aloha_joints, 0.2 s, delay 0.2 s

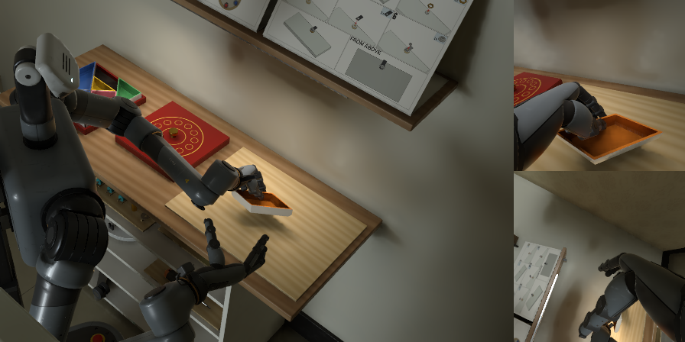R joints -30 18 54 140 -77 62 -113, 355 -317 406, 53 84 13, 82 -48 -31, 96, tips 17 -13 122, 29 106 123, 6 107 125, -18 107 121. L joints 47 27 -69 95 6 -93 147, 625 28 85, 48 -26 -84, -47 -88 1, 0, tips 16 -40 123, 24 -54 125, 6 -54 124, -13 -42 57. Torso joints 660. Base. Camera -78 -1035 1399, 39 61 -69, 89 -44 12
[0.828, 0.477, -1.204, 1.659, 0.113, -1.631, 2.559, 0.00, 0.016, -0.040, 0.123, 0.024, -0.054, 0.125, 0.006, -0.054, 0.124, -0.013, -0.042, 0.057, -0.517, 0.308, 0.941, 2.442, -1.342, 1.081, -1.979, 1.00, 0.017, -0.013, 0.122, 0.029, 0.106, 0.123, 0.006, 0.107, 0.125, -0.018, 0.107, 0.121, 0.660, 0.000, 0.000, 0.000]

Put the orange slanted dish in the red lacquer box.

[0.834, 0.656, -1.217, 1.768, 0.165, -1.291, 2.322, 0.00, 0.023, -0.077, 0.102, 0.022, -0.033, 0.114, 0.006, -0.037, 0.114, -0.013, -0.042, 0.056, -0.517, 0.308, 0.941, 2.441, -1.343, 1.081, -1.979, 1.00, 0.017, -0.013, 0.122, 0.029, 0.106, 0.124, 0.006, 0.107, 0.125, -0.018, 0.107, 0.121, 0.660, 0.000, 0.000, 0.000]
